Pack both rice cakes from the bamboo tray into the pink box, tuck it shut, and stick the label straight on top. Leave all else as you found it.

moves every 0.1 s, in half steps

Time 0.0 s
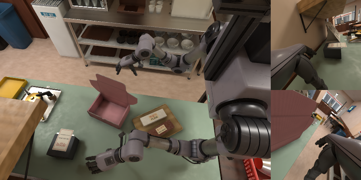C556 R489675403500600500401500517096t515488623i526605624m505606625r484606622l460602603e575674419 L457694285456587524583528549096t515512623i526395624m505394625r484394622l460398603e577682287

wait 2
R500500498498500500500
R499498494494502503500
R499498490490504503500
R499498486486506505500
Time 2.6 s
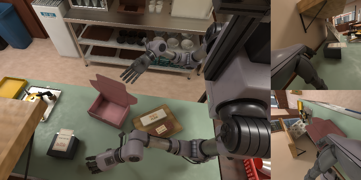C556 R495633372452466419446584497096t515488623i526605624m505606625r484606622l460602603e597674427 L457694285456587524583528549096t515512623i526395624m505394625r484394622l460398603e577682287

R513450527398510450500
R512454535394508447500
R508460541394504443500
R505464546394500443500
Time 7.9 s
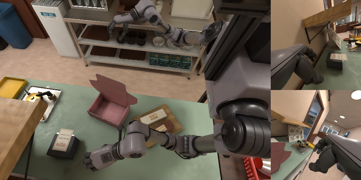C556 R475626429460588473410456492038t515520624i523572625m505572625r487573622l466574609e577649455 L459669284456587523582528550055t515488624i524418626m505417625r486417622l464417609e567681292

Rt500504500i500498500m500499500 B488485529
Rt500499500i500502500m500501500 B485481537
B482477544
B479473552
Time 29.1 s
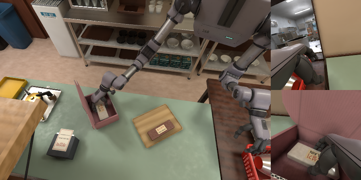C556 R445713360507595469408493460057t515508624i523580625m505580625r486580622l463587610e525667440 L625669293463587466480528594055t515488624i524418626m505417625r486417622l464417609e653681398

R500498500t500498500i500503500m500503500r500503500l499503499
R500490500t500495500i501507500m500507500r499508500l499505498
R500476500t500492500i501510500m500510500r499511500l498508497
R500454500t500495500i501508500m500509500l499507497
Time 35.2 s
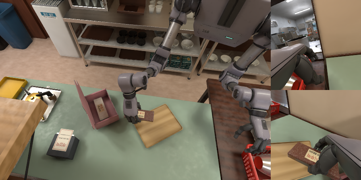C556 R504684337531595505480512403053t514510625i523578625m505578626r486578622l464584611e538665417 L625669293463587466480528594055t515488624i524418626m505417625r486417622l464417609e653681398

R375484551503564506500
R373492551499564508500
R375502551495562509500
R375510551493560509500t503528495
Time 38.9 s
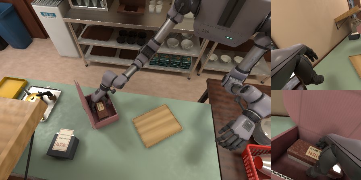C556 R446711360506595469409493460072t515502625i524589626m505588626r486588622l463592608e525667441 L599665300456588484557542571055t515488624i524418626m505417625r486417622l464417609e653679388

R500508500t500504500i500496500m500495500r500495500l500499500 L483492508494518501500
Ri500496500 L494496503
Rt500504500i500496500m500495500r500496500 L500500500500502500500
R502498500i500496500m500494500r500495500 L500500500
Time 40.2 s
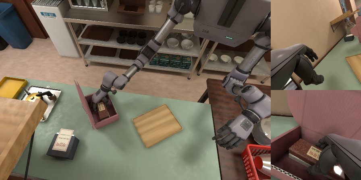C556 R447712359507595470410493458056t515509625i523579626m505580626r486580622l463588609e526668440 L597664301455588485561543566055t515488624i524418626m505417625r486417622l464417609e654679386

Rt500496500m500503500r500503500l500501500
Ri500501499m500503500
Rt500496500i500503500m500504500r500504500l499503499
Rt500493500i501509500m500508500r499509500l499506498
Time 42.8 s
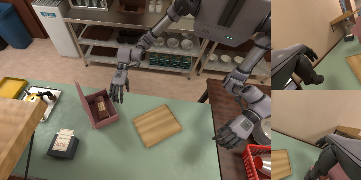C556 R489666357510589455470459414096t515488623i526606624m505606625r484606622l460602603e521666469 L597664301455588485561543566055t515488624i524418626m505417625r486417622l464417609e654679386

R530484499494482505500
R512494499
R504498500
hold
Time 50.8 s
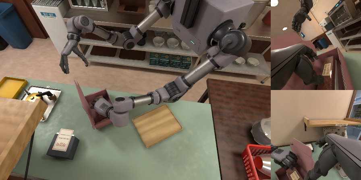C556 R425641384535580451433485427096t515488623i526606624m505606625r484606622l460602603e490647448 L453691353468590530567544441055t515488624i524418626m505417625r486417622l464417609e553663360

R518506402501472490500 L483552514
R519542436501484494500 L494544505
R517566468502492498500 L500532502500500500500
R519572490500498500500 L500518500
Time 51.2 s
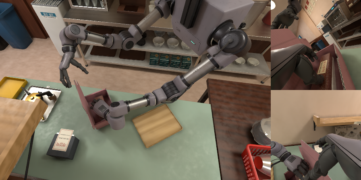C556 R429647369547578458444490418096t515488623i526606624m505606625r484606622l460602603e490640438 L450699355467589532564546438054t515487624i524418626m505417625r486417622l464417609e550661359

R524560502 L500514500
R538534516 L500512504500500500500t499504501
R549512525 Lt498505501
R557500530 Lt498507501
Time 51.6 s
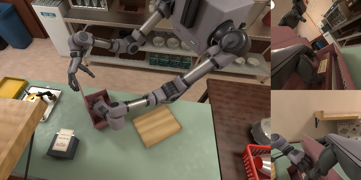C556 R436655371546578458444489418096t515488623i526606624m505606625r484606622l460602603e497650440 L450699354468589532564545438051t516484624i524418626m505417625r486417622l464417609e550660358

R561498530 Lt498508500
R563494530 Lt498509500
R561494530i500498501 Lt498509500
R557502528 Lt499510500
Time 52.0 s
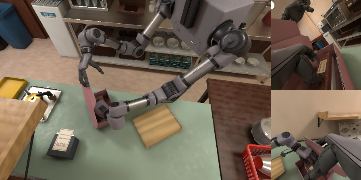C556 R449654377545578457443488418096t515488623i526610623m505609624r484606622l460602603e506660443 L450700355467589531563545437051t514484624i524418626m505417625r486417622l465419610e550661359

R551514525i499494502 Lt500512501
R540532520i499494502m500496501r500499500 Lt501513501
R529546513m500495502 Lt502515501l499496499
R515550507i500499500m500494502r501494501 Lt503516501l499495499
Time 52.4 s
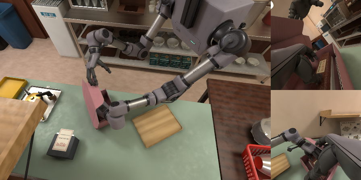C556 R457658381545578457444487418096t515488623i526603625m505608625r483612620l460602603e513666446 L450700355468590531563544437050t513483624i524418626m505417625r486417622l465421610e550661359

R502548500i500502499r501492502 Lt503517500l499494499
R496540496m500501500r501491503 Lt503518500l499493499
R496528498r501492503 Lt503518500l499494499
R496510502i500501500m500502499r500500501l501496502 Lt502518500
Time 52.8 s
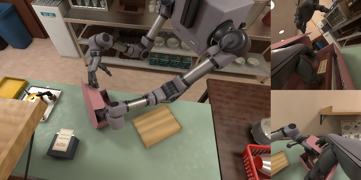C556 R457664381544579457444486418096t515488623i526605624m505606626r484604622l460605601e515668447 L449699355467589531564545437052t515485624i524418626m505417625r486417622l464416610e550660359

R493492509r500502499l501495503 Lt502519499l499497499
R476466519r500503499 Lt501518499
R453450531501502494500l501496502
R426452540497510490500l501498501 Lt500517499l501502500
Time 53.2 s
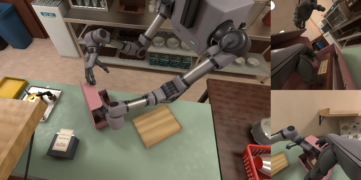C556 R452658384546578457444488418096t515488623i526606624m505607625r484606622l461600604e508665450 L449699355467589532563546438055t517488624i524418626m505417625r486417622l464413609e550660359

R408468540490520485500l500501500 Ll501504501
R399498537483532476500 Lt499516499
R400528528479542468500l500502499
R415562519476548466500 Lt498514499
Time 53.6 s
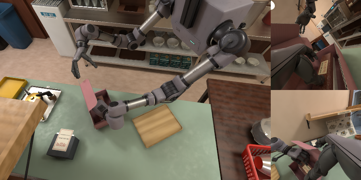C556 R431656391547565441427491432096t515488623i526606624m505607625r484606622l461600604e497659462 L449699355467589532563546438057t516490624i524418626m505417625r486417622l464417610e550660359

R434586507479546468500
R467606495483536476500 Lt498513499
R493608491488526483500
R516596500493516491500 Lt498513499
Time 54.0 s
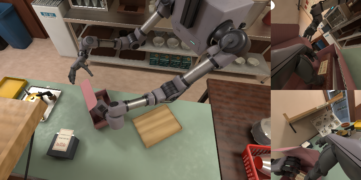C556 R422672391541550424412499452096t515488623i526606624m505607625r484606622l460602603e501663465 L449699355467589532564545438056t516489624i524418626m505417625r486417622l464417610e550660359

R535574512 Lt498512499
R553546523500500500500
R563526526 Lt498512499
R568514517500496496500 Lt499511499
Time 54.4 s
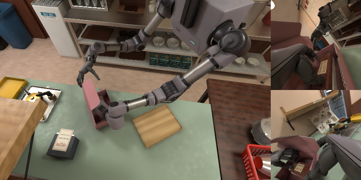C556 R429684393539547421410500456096t515488623i526606624m505607625r484606622l460602603e511670471 L449699355467589532564545438055t515488624i524418626m505417625r486417622l464417610e550660359

R568508499501496492500
R562498474504498481500i500497501m500498501 Lt499510499
R551486452505504473500m500498501 Lt499508499
R536478438507508469500i500495502m500499500 Lt500507499
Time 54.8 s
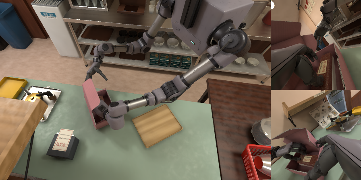C556 R443684391544544422411511457096t515488623i526608623m505606626r484606622l460602603e520675468 L449699355467589532564545438056t515489622i524418626m505417625r486417622l465418610e550660359

R521474433509510467500 Lt500506500
R504474437507508471500i500495502 Lt500506500
R492478445505508475500
R483484450506506479500 Lt500506500
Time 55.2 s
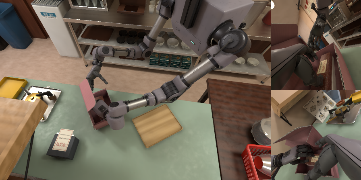C556 R445679378547539420412532464096t515488623i526603625m505606625r484606622l460602603e520672454 L450700355467589531564545438055t515488622i524418626m505417625r486417622l465418610e550660358

R477486454506506481500
R472490459505504485500i500501499 Lt501505501
R470496463503504490500i500502499
R473502471i500504498 Lt501505501
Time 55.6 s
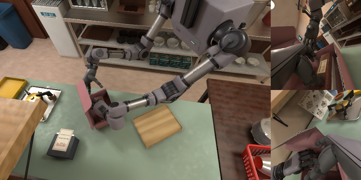C556 R439677370548536420415543469096t515488623i525599626m505606625r484606622l460602603e513666445 L450700354467589531564545438054t515487622i524418626m505417625r486417622l465418610e550660358

R480504480i501507498m500501500 Lt501505501
R489504489 Lt501504501
R498502496500500500500m500503500
R511500509500500502500
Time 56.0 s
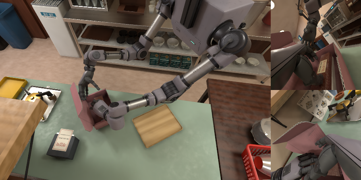C556 R436678367548536420415543469096t515488623i526604625m505606625r484606622l460602603e511664443 L450700354467589531564545437053t515486622i524418626m505417625r486417622l465418610e550660358

R523502524498498504500
R533506547495494515500i500503499
R537512571493490525500m500499500 Lt501506501
R527520584492486535500i500503499
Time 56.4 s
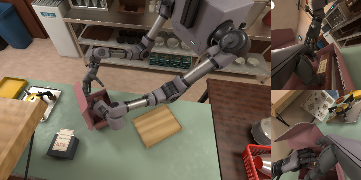C556 R441678373547538420413537466096t515488623i526605625m505607625r484606622l460602603e517670451 L450700354467589532564545437053t516486622i524418626m505417625r486417622l465418610e550660358

R509526588490482541500
R491522573490484537500i500501500
R484518558491488529500i500499501 Lt501506502
R489510529493494515500 Lt501506502
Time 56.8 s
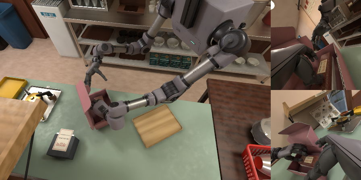C556 R442683391544545422411508454096t515488623i526607624m505606625r484606622l460602603e518674468 L450699354467589531564545437053t516486623i524418626m505417625r486417622l465418610e550660358

R495504511
R500502502 Lt500507501
R500502502500500500500 Lt500508501
Lt500509500
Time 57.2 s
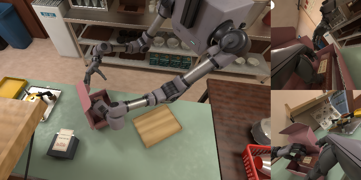C556 R441684392544545422412505453096t515488623i526604625m505606625r484606622l460602603e517674470 L450699354467589531564545437052t516485624i524418626m505417625r486417622l465418610e550660358

Lt500509500
R502500502 Lt499510500
hold
Lt499510500
Lt499511500
hold
hold
Lt499511500
Lt499512500
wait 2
Lt498512499
hold
Lt498512499
hold
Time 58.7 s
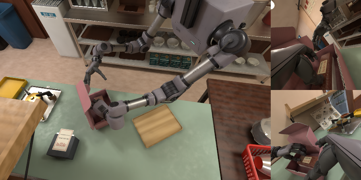C556 R441684392544545422412505453096t515488623i526604625m505606625r484606622l460602603e517674470 L449699355467589532564545438055t515488624i524418626m505417625r486417622l465418610e550660359

hold
R517502510 L510498501t499511500
R534504521500498502500 L516482502t499514500i500497500m500497500r500498500l499497500
R556508532502494504500 L524456500504496500500t500514499i501493500m500494500r499494500l499496500
R564504534505486510500 L525436493510492495500t501505500i501490500m500491500r499491500l499495500
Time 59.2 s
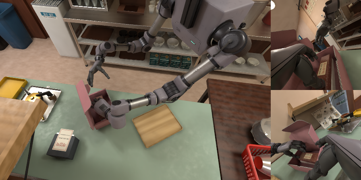C556 R447685396544547423412504452096t515488623i526604625m505606625r484606622l460602603e522676475 L452695355468589532564546439071t514501623i524415626m505415625r486415622l464415610e552663360

R562498520508472521500 L532440479519484488500t501502501i501489500m500490500r499489500l498491497
R557496502509458531500 L536456462530476481500t501503501i501490500m500489500r499489500l498490496
R551492487512450539500 L543474447542468476500t500506501i501490500m500489500r499490500l498490496
R546490479514446541500 L544482439549462473500t500508499i501490499m500489500r499490500l498491496
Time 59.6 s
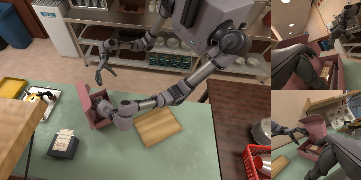C556 R460685398551561439428492431096t515488623i526604625m505606625r484606622l460602603e525677476 L460685348472585544579547460090t515506624i525401626m505401626r485401622l461403606e559667355

R539494470514448539500 L546488437551458471500
R532502460512454535500 L546490435551458469500t500503499r500496500
R518514438508470523500 L541494433551460471500
R502524421505484512500 L535498428551460471500
